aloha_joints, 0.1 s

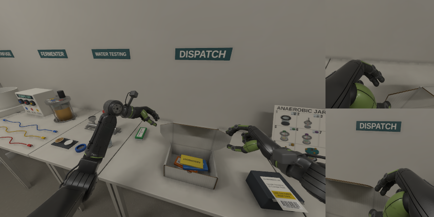R joints 79 69 -75 131 26 -39 100, 500 -137 1047, 46 61 -64, 85 -8 53, 37, tips 15 20 124, 24 73 125, 6 72 125, -10 40 66, -22 39 59. L joints 48 28 -6 96 57 -84 46, 591 196 1018, 12 -73 -67, -99 -15 -1, 39, tips 15 -20 125, 24 -74 126, 6 -74 126, -10 -40 66, -21 -39 60. Torso joints 342. Base. Camera 110 24 1342, 87 24 -44, 27 -96 0
[0.836, 0.488, -0.109, 1.673, 0.988, -1.469, 0.809, 0.41, 0.015, -0.020, 0.125, 0.024, -0.074, 0.126, 0.006, -0.074, 0.126, -0.010, -0.040, 0.066, -0.021, -0.039, 0.060, 1.376, 1.198, -1.310, 2.295, 0.451, -0.688, 1.748, 0.38, 0.015, 0.020, 0.124, 0.024, 0.073, 0.125, 0.006, 0.072, 0.125, -0.010, 0.040, 0.066, -0.022, 0.039, 0.059, 0.342, 0.000, 0.000, 0.000]

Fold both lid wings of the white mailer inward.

[0.835, 0.489, -0.108, 1.673, 0.989, -1.470, 0.809, 0.41, 0.015, -0.020, 0.125, 0.024, -0.074, 0.125, 0.006, -0.074, 0.126, -0.010, -0.040, 0.066, -0.021, -0.039, 0.060, 1.487, 1.238, -1.371, 2.148, 0.858, -0.582, 1.521, 0.40, 0.015, 0.020, 0.124, 0.024, 0.073, 0.125, 0.006, 0.074, 0.125, -0.010, 0.040, 0.066, -0.021, 0.039, 0.059, 0.342, 0.000, 0.000, 0.000]
